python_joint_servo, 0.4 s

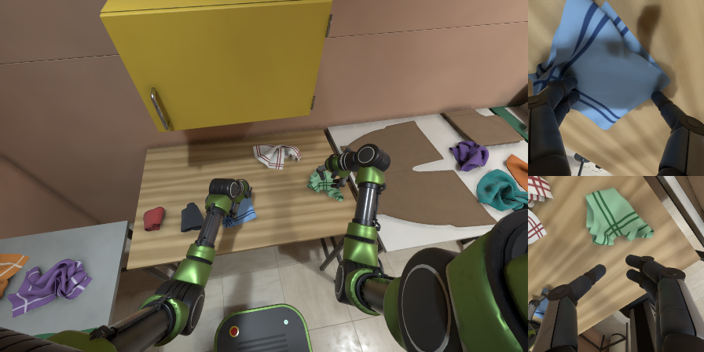R joints 23 10 105 42 -92 111, 557 -335 929, 17 -1 -99, -60 -80 -10, 28, tips 0 -23 146, 12 22 147, -12 22 147. L joints -20 13 80 16 -55 156, 570 12 797, 0 -1 -100, 77 -64 0, 102, tips 0 60 145, 12 -60 146, -12 -59 146. Torso joints 658. Base. Head -9 54. Camera 105 -12 1654, 57 -9 -82, -15 -99 0
right.servo_j([0.403, 0.170, 1.826, 0.733, -1.604, 1.943])
right.gripper.move(0.028)
right.move_thumb(0.000, -0.023, 0.146)
right.move_index(0.012, 0.022, 0.147)
right.move_middle(-0.012, 0.022, 0.147)
left.servo_j([-0.356, 0.223, 1.395, 0.271, -0.966, 2.723])
left.gripper.move(0.102)
left.move_thumb(0.000, 0.060, 0.145)
left.move_index(0.012, -0.060, 0.146)
left.move_middle(-0.012, -0.059, 0.146)
torso.move(0.658)
base.move(0.000, 0.000, 0.000)
head.move(-0.152, 0.951)

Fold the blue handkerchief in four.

left.servo_j([-0.350, 0.202, 1.414, 0.276, -0.965, 2.717])
left.gripper.move(0.120)
left.move_thumb(0.000, 0.065, 0.145)
left.move_index(0.012, -0.073, 0.144)
left.move_middle(-0.012, -0.072, 0.144)
base.move(0.000, 0.000, -0.001)
head.move(-0.152, 0.949)
